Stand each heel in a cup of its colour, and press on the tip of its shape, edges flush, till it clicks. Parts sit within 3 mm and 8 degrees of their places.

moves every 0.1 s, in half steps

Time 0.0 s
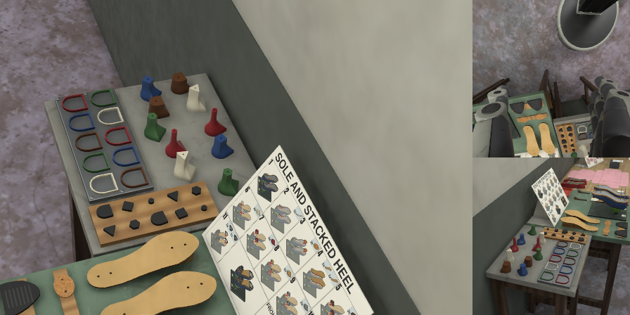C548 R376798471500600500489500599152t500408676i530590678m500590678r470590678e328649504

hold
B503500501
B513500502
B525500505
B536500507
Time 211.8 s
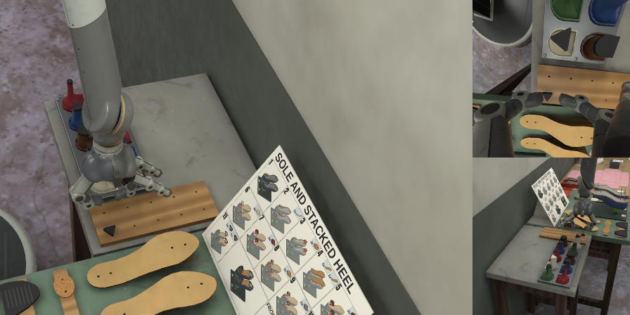C548 R472844512500600501589499546026t500474658i530625657m500524660r470625657e440686544

R506514479500464500500e500512468
R506514479498464499500e499512470
R508514479498466499500e500514472
R505518481500466500500e500516472
R505520482500466500500e500518472
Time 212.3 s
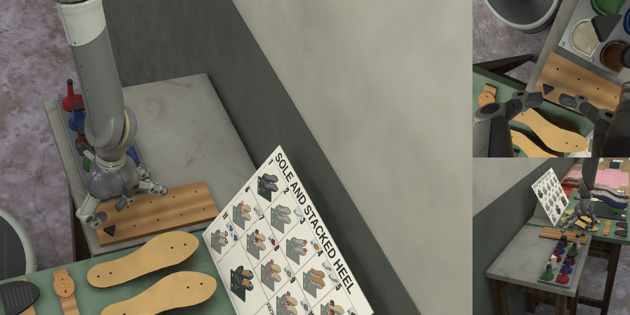C548 R473848506500600500568500573026t500474658i530625657m500524660r470625657e440691536

R503520486500472500500e500516477
R503516493501480498500e502514484
R501510498501490498500e501508492
Re499502497
hold
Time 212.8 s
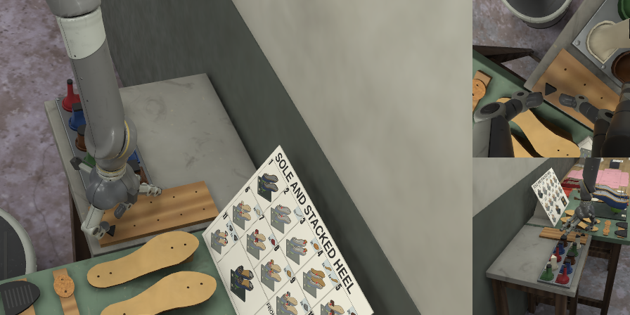C548 R474852504500600501555499583026t500474658i530625657m500524660r470625657e440694532

hold
hold
hold
R499516502t500502500i500499501m500498499r500499500
R499532502t500503499i500495504m500495498r500495504
R500532500499500502500t500501499i500499500m500498499r500501500
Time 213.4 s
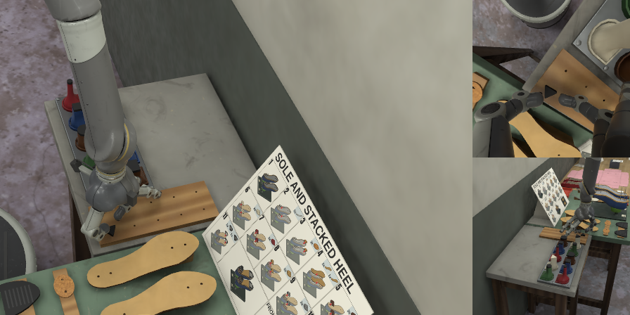C548 R474854504500600501556499583025t500475658i530625657m500523660r470624658e441697532

R500524500t500503499i500497502m500496499r500498502
Rt500500501i500503497m500502501r500503498
Rt500500501
R500500500m500502501
hold
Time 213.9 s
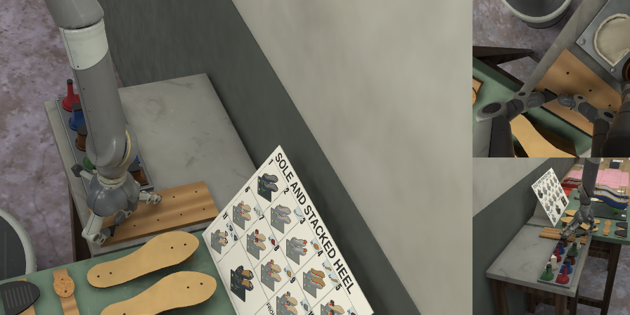C548 R474858504500600500556500583022t500476658i530624657m500522660r470625657e442699532

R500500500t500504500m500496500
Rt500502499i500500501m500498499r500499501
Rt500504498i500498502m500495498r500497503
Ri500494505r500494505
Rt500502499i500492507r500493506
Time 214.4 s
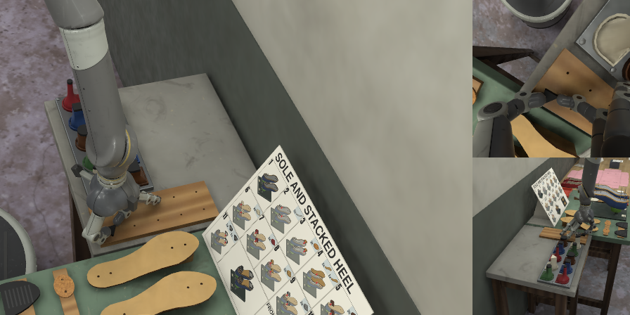C548 R474858504500600500556500583018t500478657i530618663m500519659r470621660e442699532

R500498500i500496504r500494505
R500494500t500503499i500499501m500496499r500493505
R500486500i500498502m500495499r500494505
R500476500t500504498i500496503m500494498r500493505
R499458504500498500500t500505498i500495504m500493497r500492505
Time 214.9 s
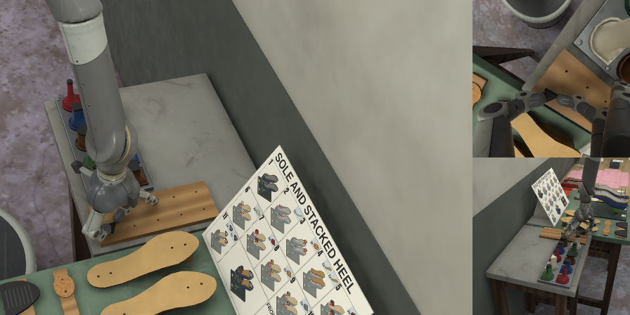C548 R474854504500600500555500583017t500478658i530613667m500519660r470612668e441697532

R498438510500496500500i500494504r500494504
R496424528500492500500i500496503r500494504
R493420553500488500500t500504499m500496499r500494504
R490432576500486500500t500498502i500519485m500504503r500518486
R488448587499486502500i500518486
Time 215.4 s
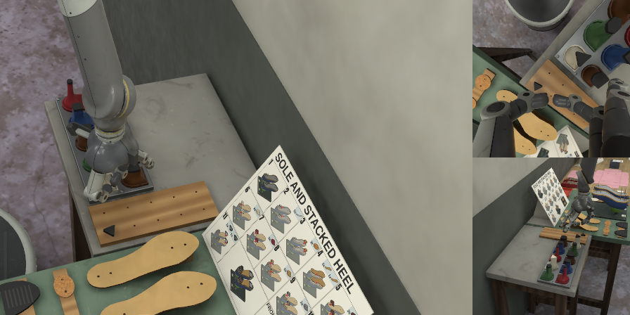C548 R472836515501600500548499588006t500483656i530610669m500512657r470606671e435678541

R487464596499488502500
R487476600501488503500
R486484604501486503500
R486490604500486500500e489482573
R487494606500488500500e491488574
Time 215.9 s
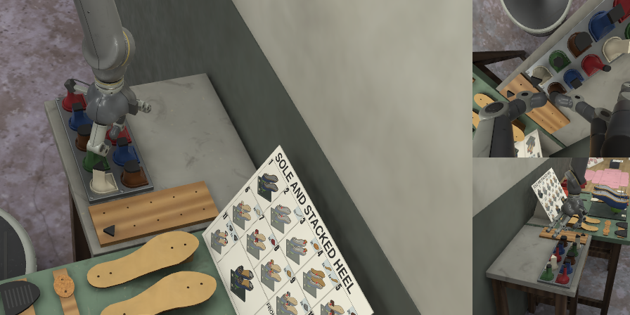C548 R468829546501600500535500594013t500481658i530625657m500517660r470625657e431669559

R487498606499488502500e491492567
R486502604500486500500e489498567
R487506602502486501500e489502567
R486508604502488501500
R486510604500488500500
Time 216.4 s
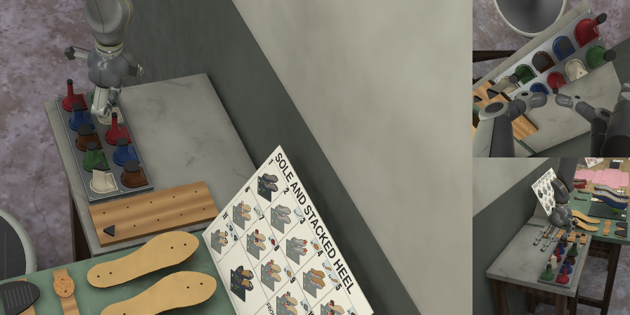C548 R464830575500600500523500597013t500481658i530625657m500517660r470625657e428669578

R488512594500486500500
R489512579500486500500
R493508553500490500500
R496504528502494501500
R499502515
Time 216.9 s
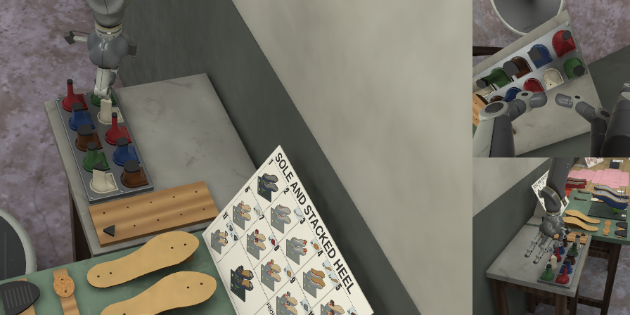C548 R462832591500600500514500599013t500481658i530625657m500517660r470625657e425671591

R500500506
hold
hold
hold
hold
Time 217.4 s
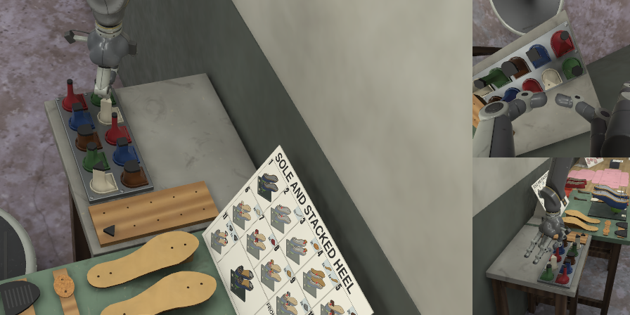C548 R462832592500600500514500599013t500481658i530625657m500517660r470625657e425671591

hold
R500486496500502500500t500496500m500504500
R502474484500504500500t500493500m500507500
R505468453500506500500t500494500
R510470423500508500500
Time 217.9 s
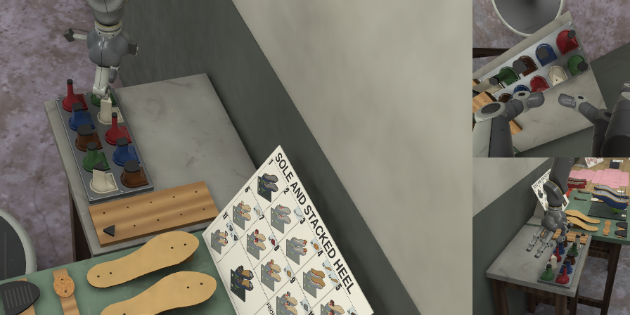C548 R463827587500600500517500599023t500476658i530625657m500522660r470625657e424667587

R513478404500508500500e504482444
R513486398500508500500e509490443
R513490398500510500500e512494436
R514492396500510500500
R515496394500508500500
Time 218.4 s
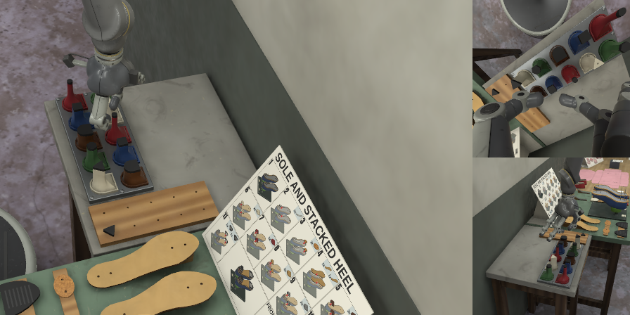C548 R467823556500600501526499597026t500475658i530625657m500524660r470625657e426664569

R515498394500508500500
R512502397497508501500
R513504398497508501500
R513510398500508500500e513520443
R514516396500510500500
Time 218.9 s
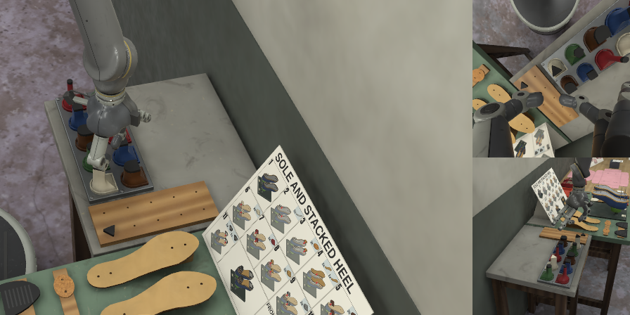C548 R471825527500600500534500594026t500475658i530625657m500524660r470625657e429668552

R513526400500510500500
R512538406498508499500
R510558423498508499500
R508576441501508498500
R505582465501508498500
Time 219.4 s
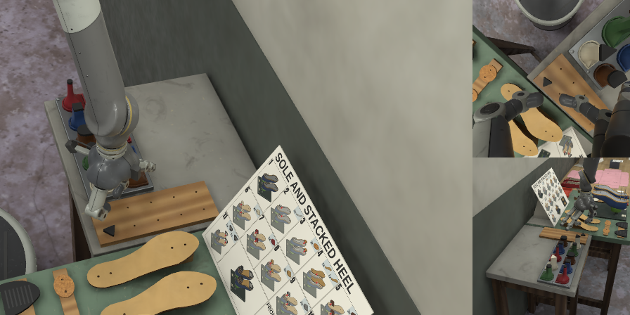C548 R474840505499600501541500591026t500475658i530625657m500524660r470625657e436682535

R503576482499508497500
R500556496499506497500
R499534502498506499500
R499516502i500501499
hold
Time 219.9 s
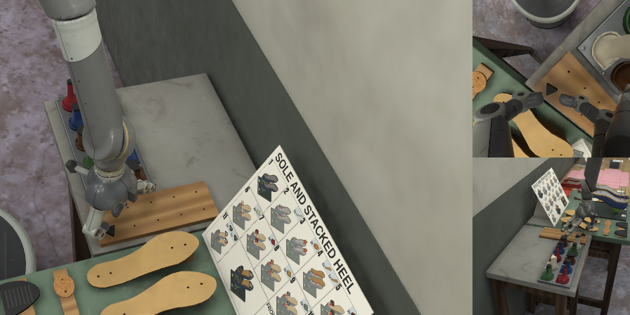C548 R473851503500600502545498589026t500474658i530629653m500524660r470625657e439693529

hold
Ri500497503
Ri500496504
Ri500495505
Ri500494505
hold
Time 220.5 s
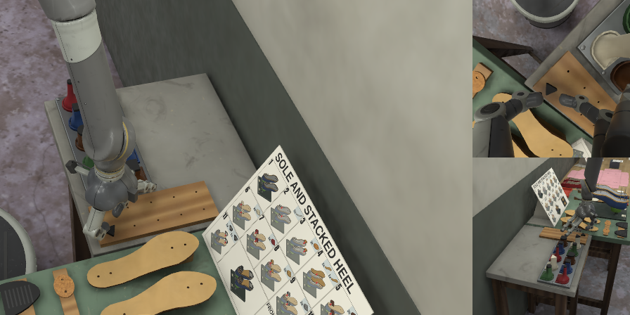C548 R473851504501600503545497589026t500474658i530629653m500524660r470625657e438693528

R502506505i500494506
R502512505t500502499i500494505m500497499r500498502
R504522506t500504499i500493507m500494498r500493506
R504530506t500505498i500490509m500493497
R500536506490502503500i500488511m500494498r500493506
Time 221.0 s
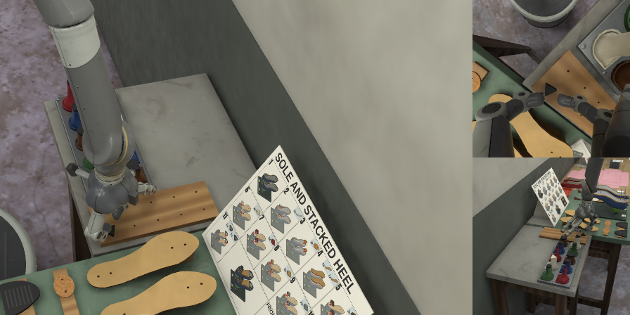C548 R474853503502600505544495590019t500477657i530631651m500519658r470620661e438695525

R501538509t500499501i500493506m500503502r500505496e529532554
R502534511i500490510e533530566
Ri500490511e532522572
Ri500489511
R499522515i500486514
